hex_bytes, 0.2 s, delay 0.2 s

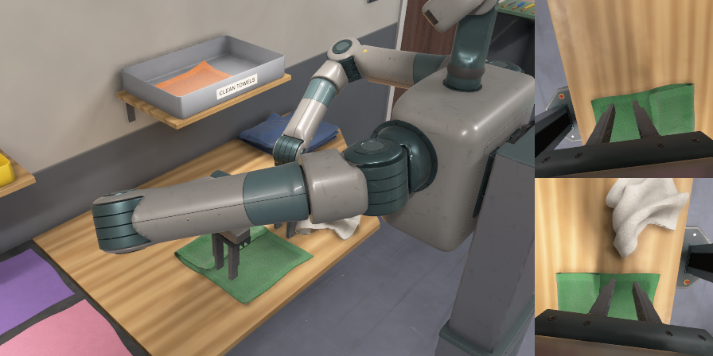R 48 954 1157, -3 100 3, 65 4 -76, 40. L -106 953 993, -3 100 2, -73 -3 68, 40. Base. Camera 1015, 0 56 83, 100 0 0

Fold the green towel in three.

82692D8B081F7F37F3A9C8076E48B87F180A7FFAF6800800800
